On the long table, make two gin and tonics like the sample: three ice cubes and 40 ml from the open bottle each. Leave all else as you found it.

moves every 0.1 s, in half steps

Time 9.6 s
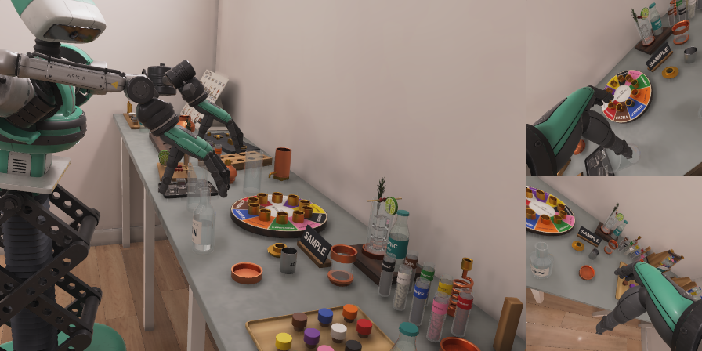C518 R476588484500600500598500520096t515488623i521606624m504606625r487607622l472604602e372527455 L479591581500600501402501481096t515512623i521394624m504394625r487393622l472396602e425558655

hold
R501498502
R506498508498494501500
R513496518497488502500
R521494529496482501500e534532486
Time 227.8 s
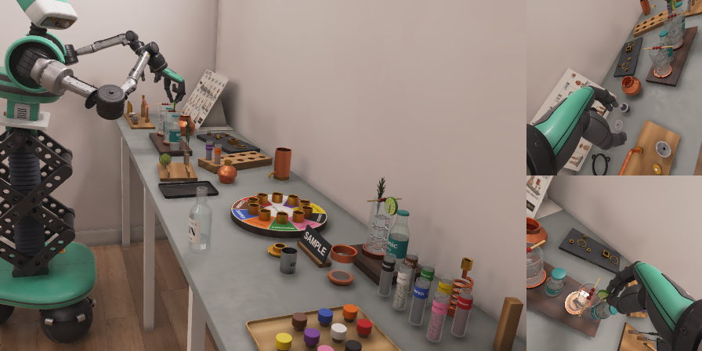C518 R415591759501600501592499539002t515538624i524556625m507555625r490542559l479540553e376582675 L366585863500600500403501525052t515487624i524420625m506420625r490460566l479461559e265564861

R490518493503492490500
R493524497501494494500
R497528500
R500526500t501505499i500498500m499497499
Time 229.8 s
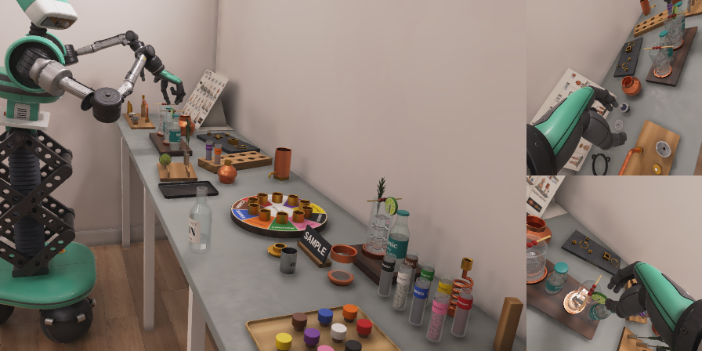C518 R414591757506600502589494546018t515531625i524563625m507563626r490540565l479539559e374584671 L366585863500600500403501525052t515487624i524420625m506420625r490460566l479461559e265564861

R506472457498476501500e494482453
R508474438498468501500
R508478428498466501500
R507484427500464503500
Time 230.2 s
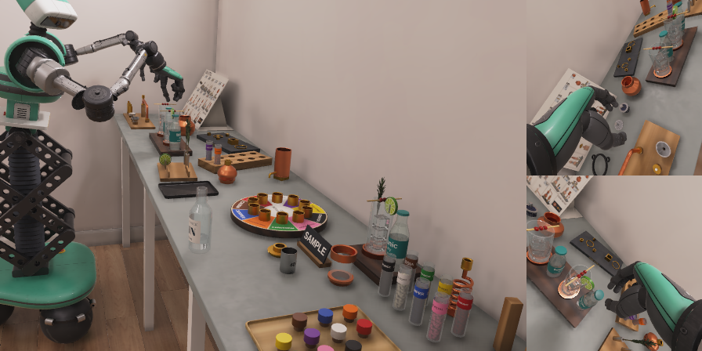C518 R416587744505600502576495565018t515531625i524563625m507563626r490540566l479539559e372581658 L366585863500600500403501525052t515487624i524420625m506420625r490460566l479461559e265564861

R507486427500464503500
R506492425498464501500
R505498423498464501500
R503502424498464501500
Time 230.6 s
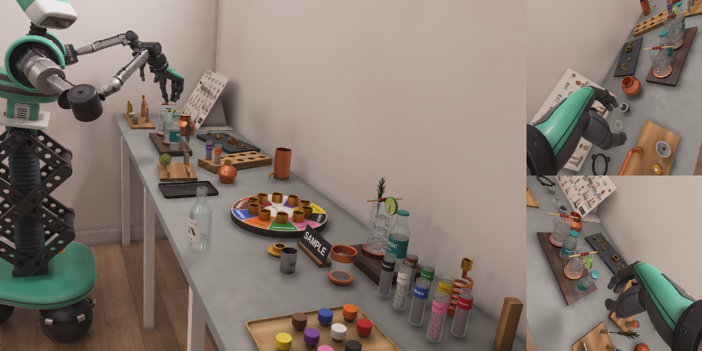C518 R417585729503600502558496582018t515531625i524563625m507563626r490540566l479539559e365579645 L366585863500600499403501525052t515487624i524420625m506420625r490460566l479461559e265564861

R501510426498464501500
R499518425498464501500
R496526429498464501500
R496534432498464501500
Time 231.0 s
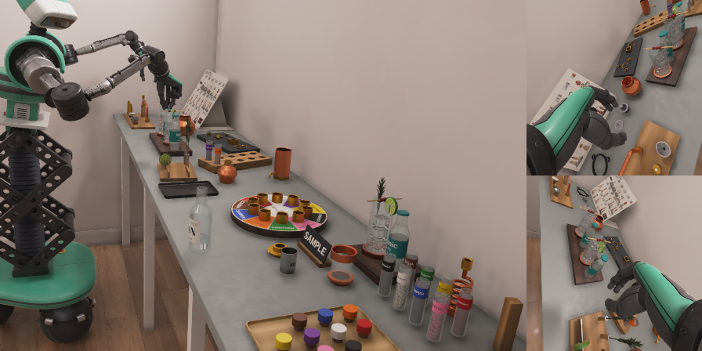C518 R417590712502600503531497595018t515531625i524563625m507563626r490540566l479539559e357577635 L366585863500600499403501525052t515487624i524420625m506420625r490460566l479461559e265564861

R495540435498464501500
R498544438497464502500
R502550440497464502500
R507554444498462501500
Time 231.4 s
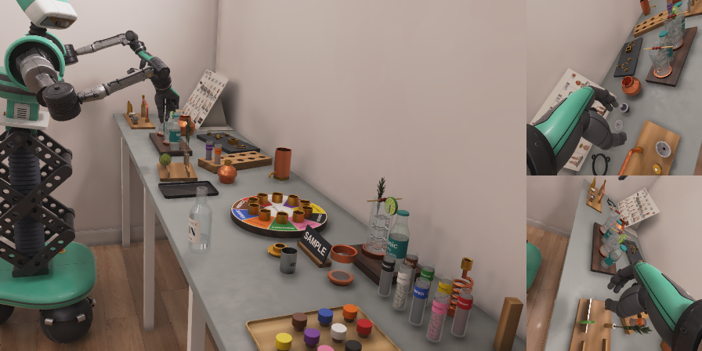C518 R417600698500600502504498600018t515531625i524563625m507563626r490540566l479539559e353577630 L366585863500600500403501525052t515487624i524420625m506420625r490460566l479461559e265564861

R512554448497464500500
R516554450497464500500
R517552458498468501500
R517548468498472501500
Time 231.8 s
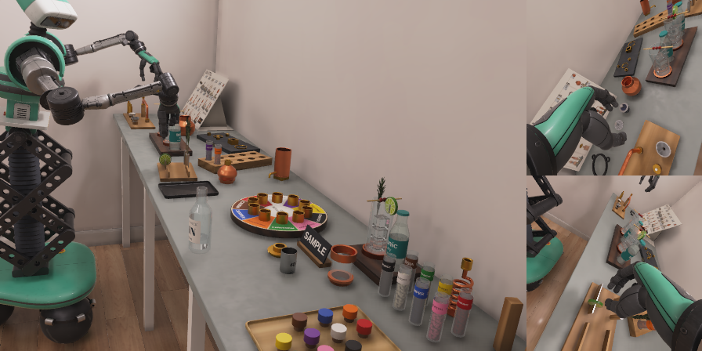C518 R420612688499600501479499598018t515531625i524563625m507563626r490540566l479539559e354580633 L366585863500600500403501525052t515487624i524420625m506420625r490460566l479461559e265564861

R512540482497482500500
R505530494497490500500
R500518500
R500506500
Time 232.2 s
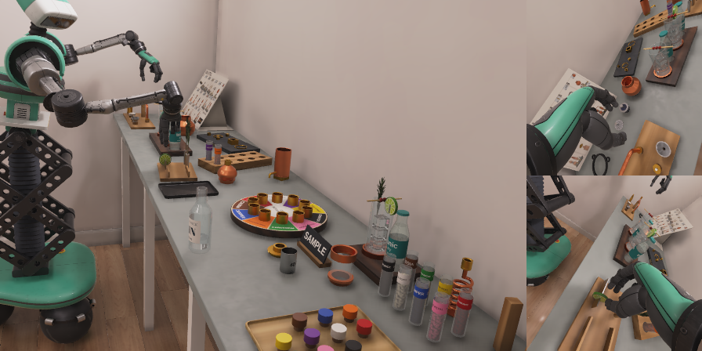C518 R422618686499600500472500596018t515531625i524563625m507563626r490540566l479539559e356582636 L366585863500600500403501525052t515487624i524420625m506420625r490460566l479461559e265564861

hold
hold
R501514504
R500528507
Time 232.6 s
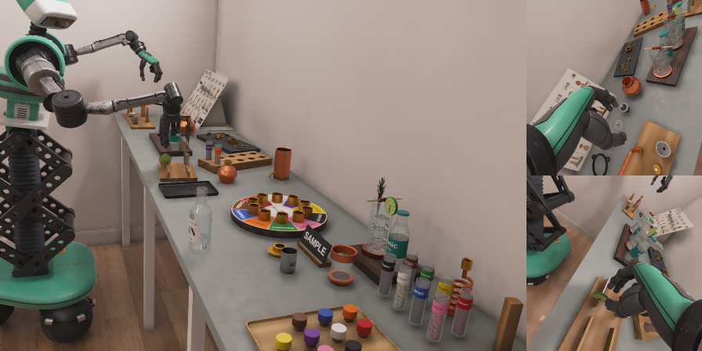C518 R422620687499600500472500596018t515531625i524563625m507563626r490540566l479539559e356583636 L366585863500600500403501525052t515487624i524420625m506420625r490460566l479461559e265564861

R499538506
R500538503
R501532502
R500522500t500504500i500497500m500496500
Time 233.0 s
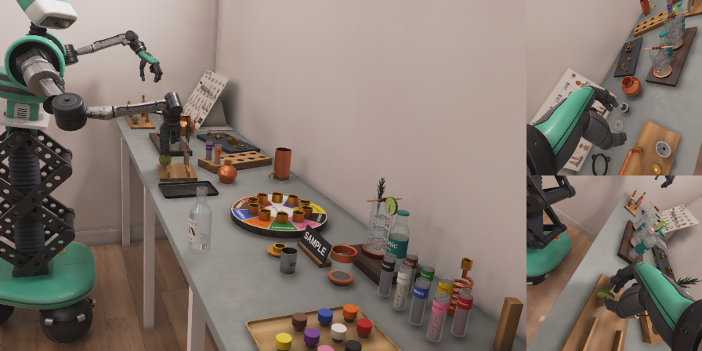C518 R422628688499600500472500596017t515531625i524563625m507563626r490540566l479539559e355585637 L366585863500600500403501525052t515487624i524420625m506420625r490460566l479461559e265564861

R500512500t500506500i500495500m500494500
Ri500495500m500494500e498494494
R498502501t500505500i500495500m500494500
Rt500505500i500495500m500494500
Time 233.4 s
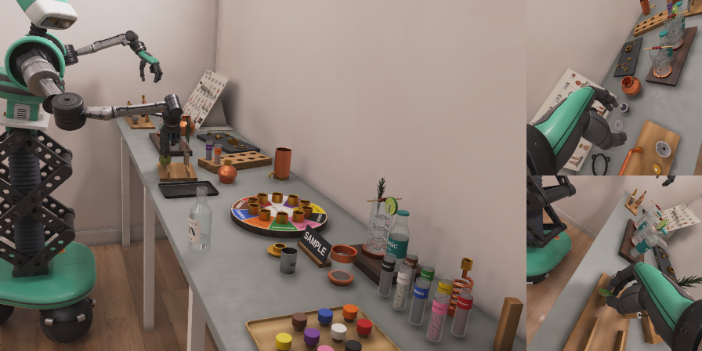C518 R422629688499600500472500596005t515537625i524557626m507556626r490540566l479539559e355585636 L366585863500600500403501525052t515487624i524420625m506420625r490460566l479461559e265564861

Rt500505500i500494500m500494500
Rt500503499i499498500m499498499
Rt500508497i499498498m499497497r500500498l500500498
Rr500500497
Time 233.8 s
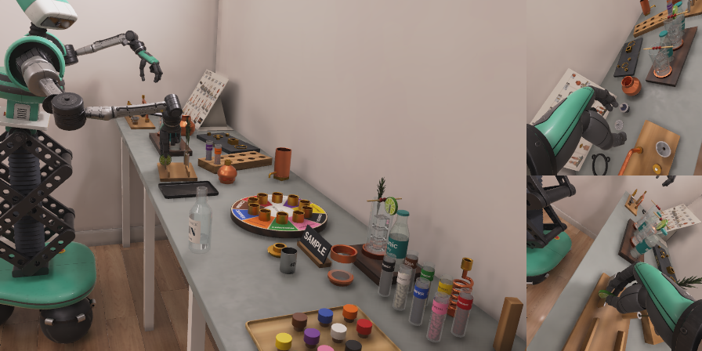C518 R422629688499600500472500596002t515538625i524556626m506555626r490540565l478539558e355585636 L366585863500600500403501525052t515487624i524420625m506420625r490460566l479461559e265564861

Rt501509497i499495498m500494498r500500497l501500497
R500498500t501508498r500500497
Rr500500497l501501498
hold
